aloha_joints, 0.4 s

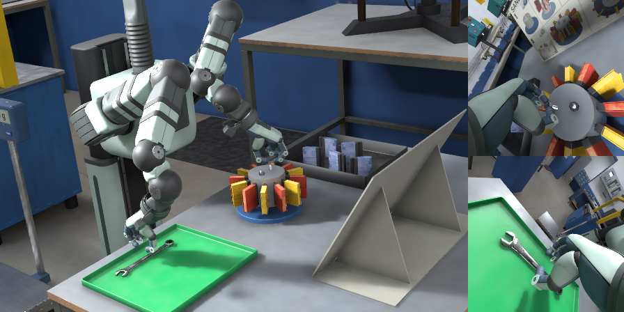R joints 120 -9 -53 100 -59 -60 -173, 355 -366 30, 1 1 -100, -100 4 -1, 15, tips 14 20 91, 14 59 91, 6 37 62, -8 34 55. L joints 141 -13 58 101 72 -20 48, 458 7 118, 0 1 -100, -80 -60 0, 3, tips 15 -27 89, 15 -49 91, 6 -37 60, -8 -28 56. Torso joints 597. Base. Camera 1416 -1276 784, -60 71 -37, 79 61 -9
[2.461, -0.234, 1.009, 1.758, 1.252, -0.352, 0.834, 0.04, 0.015, -0.027, 0.089, 0.015, -0.049, 0.091, 0.006, -0.037, 0.060, -0.008, -0.028, 0.056, 2.099, -0.163, -0.920, 1.750, -1.025, -1.047, -3.022, 0.19, 0.014, 0.020, 0.091, 0.014, 0.059, 0.091, 0.006, 0.037, 0.062, -0.008, 0.034, 0.055, 0.597, 0.000, 0.000, 0.000]

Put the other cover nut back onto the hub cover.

[2.449, -0.240, 1.003, 1.758, 1.248, -0.341, 0.842, 0.00, 0.015, -0.030, 0.088, 0.016, -0.046, 0.089, 0.005, -0.037, 0.060, -0.008, -0.028, 0.056, 2.099, -0.163, -0.920, 1.750, -1.025, -1.047, -3.022, 0.18, 0.014, 0.020, 0.091, 0.014, 0.059, 0.091, 0.006, 0.037, 0.062, -0.008, 0.034, 0.055, 0.597, 0.000, 0.000, 0.000]
